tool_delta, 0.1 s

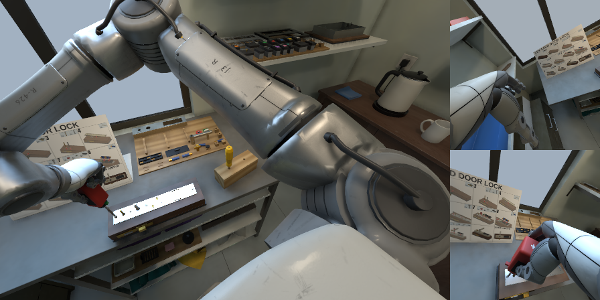R -372 428 261, -20 98 2, 11 1 99, 35, tips 14 23 134, 25 74 136, 7 75 135, -12 46 60. L -618 195 -127, 0 100 0, 63 0 -78, 104, tips 9 10 133, 25 -112 135, 7 -113 135, -11 -113 131. Base. Head -39 46. Camera 662, 0 72 70, 100 0 0

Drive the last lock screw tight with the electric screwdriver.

R500501499501500497485t509547480i497473490m499476489r500500501 L500500500 B500500500
